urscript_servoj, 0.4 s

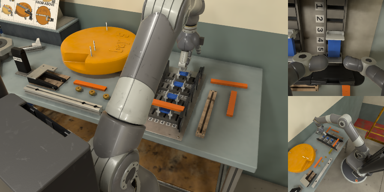R joints -4 38 14 75 -33 79 -18, 700 137 80, 3 -1 -100, 97 24 3, 23, tips 0 -24 158, 30 125 157, 0 22 160, -30 124 157. Torso joints 654. Base. Camera -173 -279 672, 62 47 -63, 60 -80 0
servoj([-0.0649, 0.6585, 0.2419, 1.3004, -0.5710, 1.3841, -0.3176])
rq_move(217)
set_thumb([0.000, -0.024, 0.158])
set_index([0.030, 0.125, 0.157])
set_middle([0.000, 0.022, 0.160])
set_ring([-0.030, 0.124, 0.157])
set_torso([0.654])
set_base([0.000, 0.000, 0.0000])

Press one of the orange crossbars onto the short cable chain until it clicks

servoj([-0.0682, 0.6451, 0.2385, 1.2686, -0.5841, 1.4419, -0.3461])
rq_move(218)
set_index([0.030, 0.124, 0.157])
set_middle([0.000, 0.021, 0.160])
set_ring([-0.030, 0.125, 0.157])
